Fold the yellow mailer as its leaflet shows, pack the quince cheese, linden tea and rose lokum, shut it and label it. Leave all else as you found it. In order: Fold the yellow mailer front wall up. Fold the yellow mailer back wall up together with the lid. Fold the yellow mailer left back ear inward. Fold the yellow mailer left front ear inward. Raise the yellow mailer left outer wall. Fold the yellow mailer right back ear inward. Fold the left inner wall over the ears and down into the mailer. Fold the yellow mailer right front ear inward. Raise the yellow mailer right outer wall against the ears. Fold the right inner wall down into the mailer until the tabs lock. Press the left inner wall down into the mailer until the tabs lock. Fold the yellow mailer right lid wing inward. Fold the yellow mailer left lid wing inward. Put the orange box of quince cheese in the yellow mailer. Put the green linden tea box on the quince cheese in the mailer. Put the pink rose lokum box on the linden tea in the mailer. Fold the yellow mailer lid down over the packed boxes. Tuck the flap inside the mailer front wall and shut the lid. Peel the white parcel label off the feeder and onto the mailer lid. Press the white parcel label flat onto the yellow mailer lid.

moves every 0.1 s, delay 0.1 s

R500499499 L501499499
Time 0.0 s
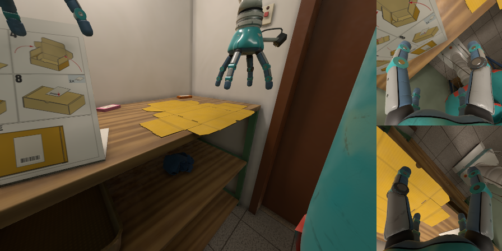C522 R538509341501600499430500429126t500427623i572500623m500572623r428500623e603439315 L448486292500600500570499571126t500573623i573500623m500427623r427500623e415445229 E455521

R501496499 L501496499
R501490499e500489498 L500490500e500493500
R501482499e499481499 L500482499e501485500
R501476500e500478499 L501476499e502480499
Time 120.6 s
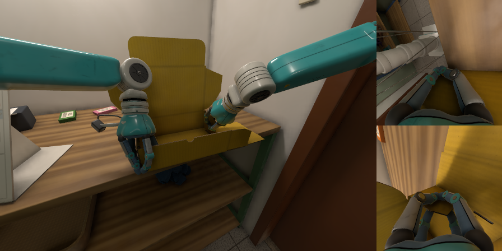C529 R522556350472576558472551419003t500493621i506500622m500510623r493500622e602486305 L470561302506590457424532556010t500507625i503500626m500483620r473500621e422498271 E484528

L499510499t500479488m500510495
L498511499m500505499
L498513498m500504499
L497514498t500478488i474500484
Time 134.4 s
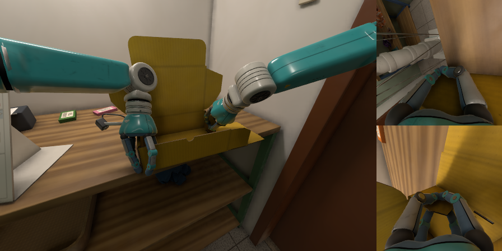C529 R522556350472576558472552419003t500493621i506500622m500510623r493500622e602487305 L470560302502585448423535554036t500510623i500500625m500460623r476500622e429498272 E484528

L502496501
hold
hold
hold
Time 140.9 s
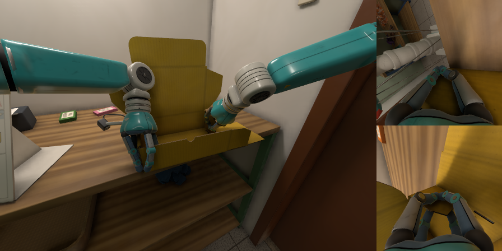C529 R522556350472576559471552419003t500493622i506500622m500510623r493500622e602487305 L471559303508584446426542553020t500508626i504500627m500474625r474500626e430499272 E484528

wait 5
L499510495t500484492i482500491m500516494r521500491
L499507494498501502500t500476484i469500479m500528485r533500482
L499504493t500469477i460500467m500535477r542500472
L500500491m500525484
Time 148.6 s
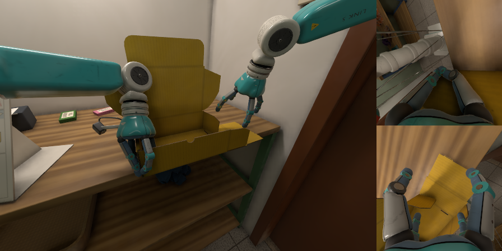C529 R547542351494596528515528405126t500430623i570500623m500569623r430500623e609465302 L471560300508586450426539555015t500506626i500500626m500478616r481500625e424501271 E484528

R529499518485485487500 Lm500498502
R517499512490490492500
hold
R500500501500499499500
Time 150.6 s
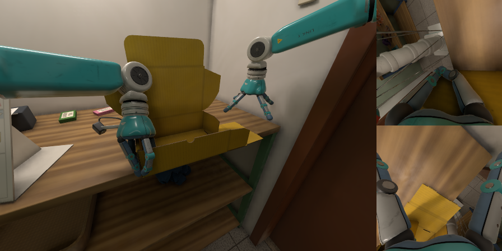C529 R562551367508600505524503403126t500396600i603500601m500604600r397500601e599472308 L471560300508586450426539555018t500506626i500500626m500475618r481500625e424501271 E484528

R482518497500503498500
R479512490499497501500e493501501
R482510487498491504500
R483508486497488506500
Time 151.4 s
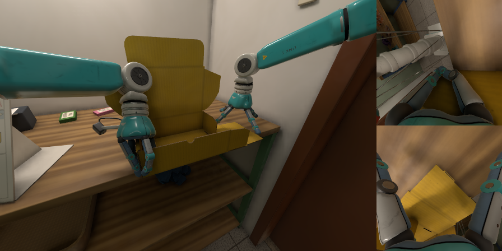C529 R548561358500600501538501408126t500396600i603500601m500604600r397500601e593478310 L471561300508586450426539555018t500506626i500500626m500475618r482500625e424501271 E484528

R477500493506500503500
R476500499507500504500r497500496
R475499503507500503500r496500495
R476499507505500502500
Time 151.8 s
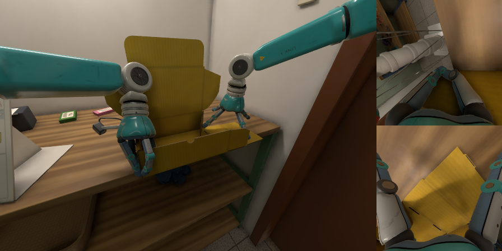C529 R537561357496599512540513409126t500396600i603500601m500605600r397500601e592477310 L471561300508586450426539555018t500506626i501500626m500475618r482500625e424501271 E484528

R473500508503501503500r496500495
R477501505502504503500r496500495 Lm500501500
R490502499m500501499 Lm500502500r505500500
R516501496497504499500r496500494
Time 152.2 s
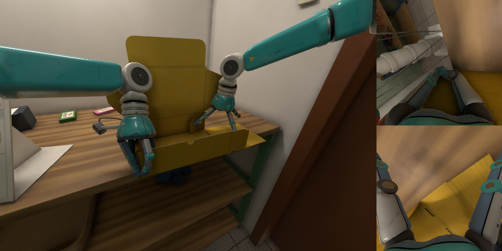C529 R530561358493599515541516410126t500396600i603500601m500604600r396500601e588478311 L471561300508586449427539555017t500506626i502500626m500476618r482500625e424501271 E484528

R535500493493502496500 Lm500503500r506500500
R543500497491502495500r496500494
R544499503492502496500r497500496 Lm500502500
R545496502495501495500r499500498
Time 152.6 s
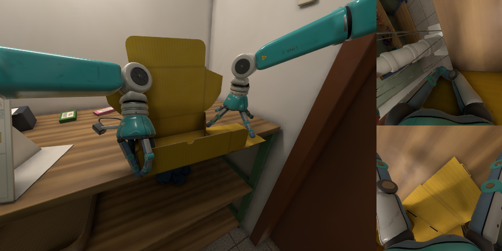C529 R547561356499600504539504408126t500396600i603500601m500604600r395500599e596478309 L471561300508586449426539555016t500506625i502500626m500477619r483500625e424501271 E484528

R547492496499500492500r499500499
R547487488502500490500
R545486481503500490500
R539491470503500492500e531481481
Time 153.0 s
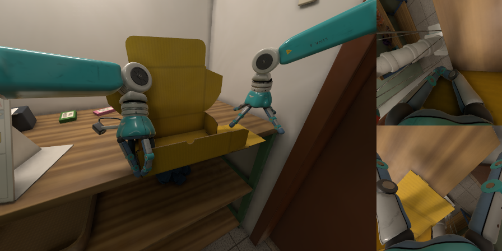C529 R566557352510599505539500408126t500396600i603500601m500604600r396500601e604473305 L471561300508586450426539555016t500506625i502500626m500477619r483500625e424501271 E484528

R530498462502500495500e530484479
R513502461e521490484
R496504467
R484502484r499500498
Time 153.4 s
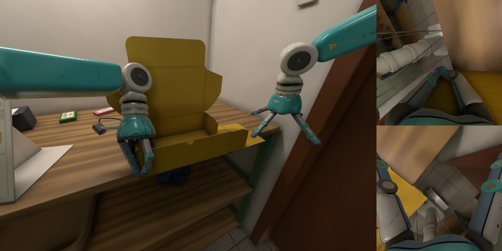C529 R575556336516598507539501408126t500396600i604500601m500604600r396500600e617466297 L470561300508586450426539555016t500506625i502500626m500477619r483500625e424501271 E484528

R479501500
R481502514498500502500
R487504522497500505500
R488506524497500507500
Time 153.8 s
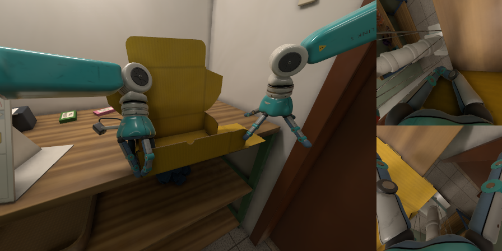C529 R567557339513599505539500408126t500396600i604500601m500604600r398500602e612469300 L471561300508586450426539555016t500506625i502500626m500477619r483500625e424501271 E484528

R485506522497500507500r496500496
R480506518498500507500r496500495
R477506513498500506500r495500494
R475504507498500505500
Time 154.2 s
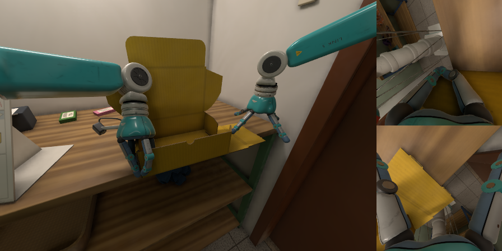C529 R560560345504600502539500408126t500396600i604500601m500604600r396500601e608472303 L471561300508586450426539555016t500506625i502500626m500477619r483500625e424501271 E484528

R474503502r496500495
R474501496499501502500
R476500491r496500494
R478500486500500500500r495500493
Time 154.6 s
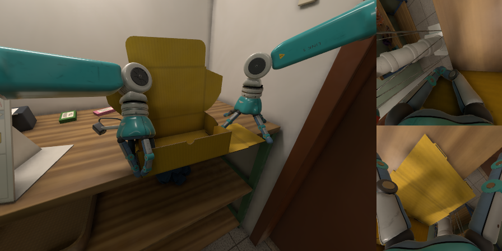C529 R547561344500600500539500408126t500396600i604500601m500604600r396500600e601475307 L471561300508586450426539555016t500506625i502500626m500477619r483500625e424501271 E484528

R481500482
R486500479e496495502
R491500479r496500494
R496499486
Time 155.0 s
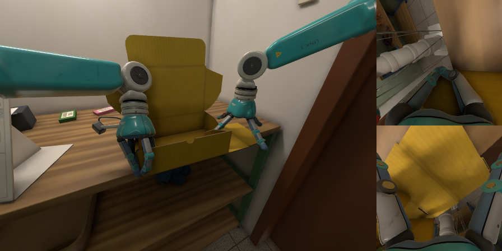C529 R541560336500600500539500408126t500396600i604500600m500604600r395500599e599473308 L471560300508586450426539555016t500506625i502500626m500477619r483500625e424500271 E484528

R500499498
R506500514
R512500527r496500493
R520500529
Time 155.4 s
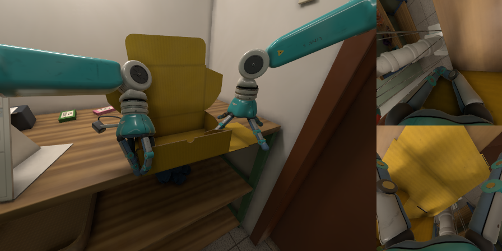C529 R542560338500600500539500408126t500396600i604500600m500604600r395500599e599473308 L471560300508586449426539555016t500506625i502500626m500477619r483500625e424500271 E484528

R526500526r497500496
R530500523r499500498
R529500519r499500499
R518500511
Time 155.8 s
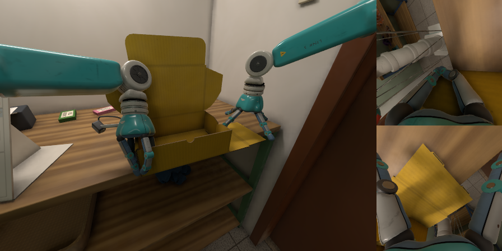C529 R554560348500600500539500408126t500396600i604500600m500604600r396500600e602474306 L471560300508586450426539555016t500506625i502500626m500477619r483500625e424500271 E484528

R506500504
R500499502
hold
hold
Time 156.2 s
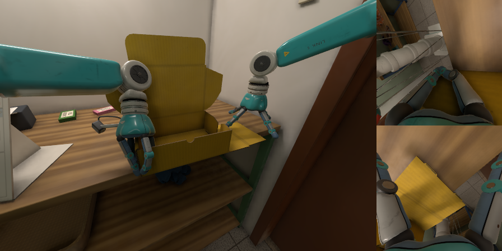C529 R557559350500600500539500408126t500396600i604500600m500604600r396500600e604474305 L471560300508586449426539555016t500506625i502500626m500477619r483500625e424500271 E484528

hold
R500501502r499500498
hold
R500501502
hold
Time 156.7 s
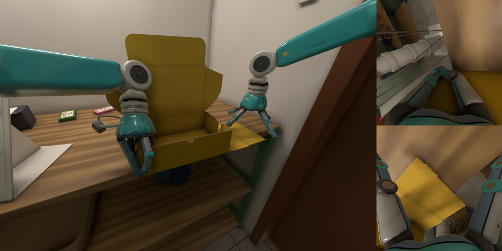C529 R557560350500600500539500408126t500396600i604500600m500604600r397500602e603474306 L471560300508586449426539555016t500506625i502500626m500477619r483500625e424500271 E484528

hold
R506498482502513501500t500500501i500500501m500500501r498500498
R511497464504527502500t500501501i497500503m500497503r500500501
R514496457504532503500t500501501i500500499m500500499r498500498
R514496458503533504500t500499499i502500498m500503497
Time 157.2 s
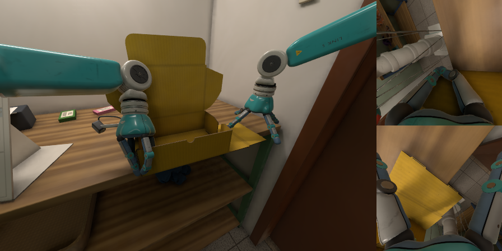C529 R559559343499600504520504402126t500397602i602500603m500601604r397500602e610471302 L471560300508586450426539555016t500506625i502500626m500477619r483500625e424500271 E484528

R514496458503533504500e527488478
R514496457503532505500
R513497458503532506500
R513500460502531506500
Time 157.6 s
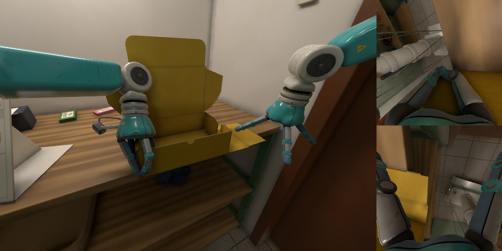C529 R566558321496599512465510407126t500397601i603500601m500603601r396500601e626467289 L471561300508586449426539555016t500506625i502500626m500477619r483500625e424501271 E484528

R510513471504524506500
R507529482506515505500
R503538492506508504500
R500542499507503504500e497528505
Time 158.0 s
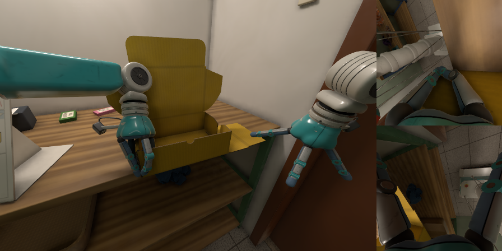C529 R569566309492597521438512423126t500396601i603500601m500603601r396500601e630473284 L471561300508586449426539555016t500506625i502500626m500477619r483500625e424501271 E484528

R500543503507500503500
R500540503507499502500
R500524502505500502500
R500507502
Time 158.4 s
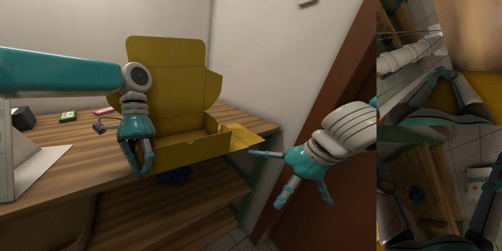C529 R569584310488594531436517425126t500396601i603500601m500603601r396500601e629485285 L471561300508586449426539555016t500506625i502500626m500477619r483500625e424501271 E484528

R500500502
hold
R500500502
R497499510
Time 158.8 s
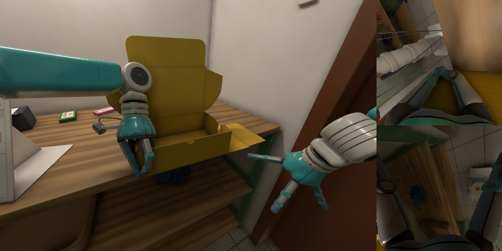C529 R569584310487594532436517425126t500396601i603500601m500603601r396500601e629486285 L471561300508586449426539555016t500506625i502500626m500477619r483500625e424501271 E484528

R493498518
R491498521
R491496520499500501500e491497510
R495490514498499503500e497489505
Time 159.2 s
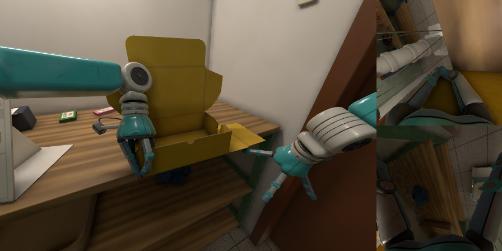C529 R566584317487594532436517425126t500396601i603500601m500603601r396500601e627486288 L471561300508586449426539555016t500506625i502500626m500477619r483500625e424501271 E484528

R498485508498499505500e503485499
R498485505498499506500
R496486505498499506500 Lm500499500
R495486505498499506500r497500497 Lm500499499
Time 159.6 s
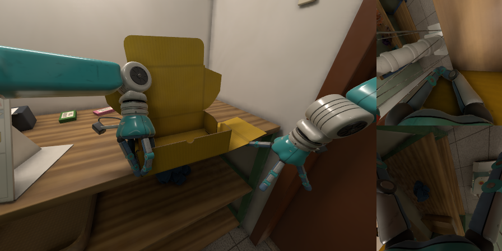C529 R564578320480594528436510423126t500396601i603500601m500603601r399500603e627481289 L471560300509586450426539555017t500506626i502500626m500476619r482500625e424501271 E484528

R494486503498499506500r496500495
R493487501498499506500r495500494
R493487500498499506500r493500492 Lm500504498
R491488499498499507500 Lm500506499
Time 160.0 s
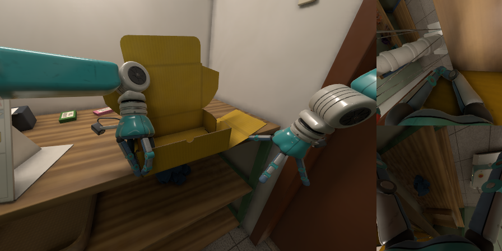C529 R562573320473593525437502422126t500396601i603500601m500603601r400500605e628477287 L471560300510586450426540555020t500506626i501500626m500473618r482500625e423501271 E484528

R490489498499499506500r492500490
R489490498499499506500r492500490
R488491498498498506500r492500490 Lm500505501
R486491497498497506500r491500488e498494502 Lm500506501
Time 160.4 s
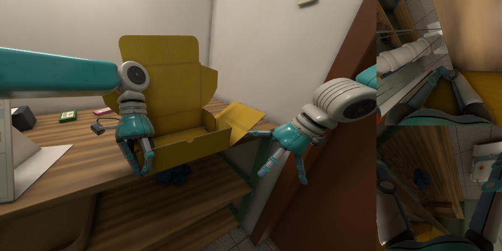C529 R558569319465591522437495422126t500396601i603500601m500603601r400500604e629475286 L471560300510586451427540555020t500506626i501500626m500473618r482500625e422501270 E484528

R489493497499498505500r492500489e498495502 Lm500506501
R493496498r493500491
Lm500509499
Lm500510497
